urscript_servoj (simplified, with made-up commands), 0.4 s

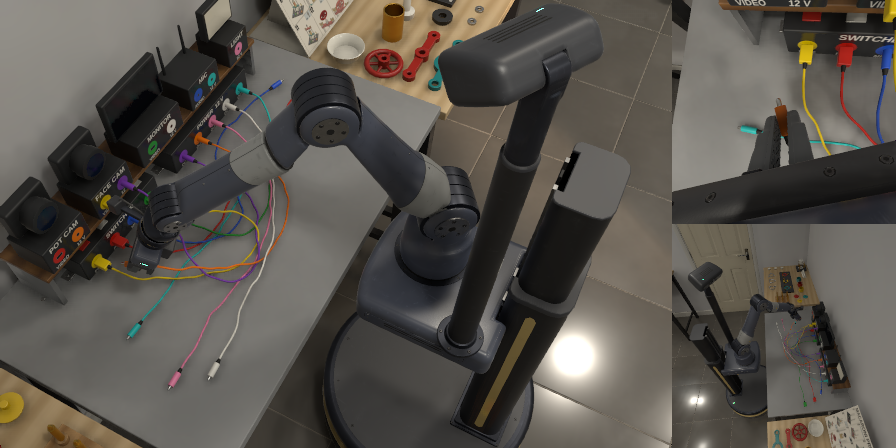R joints -36 42 80 -13 30 23, 556 336 136, 45 19 -87, 39 -92 0, 11. Torso joints 488. Base. Camera -123 783 1320, 26 -50 -83, -88 -47 0
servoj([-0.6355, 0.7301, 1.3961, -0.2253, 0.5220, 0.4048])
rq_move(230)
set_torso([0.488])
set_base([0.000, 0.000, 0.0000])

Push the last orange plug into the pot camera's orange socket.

servoj([-0.6441, 0.8313, 1.1690, -0.3943, 0.7219, 0.7874])
rq_move(255)
set_base([0.000, 0.000, -0.0004])
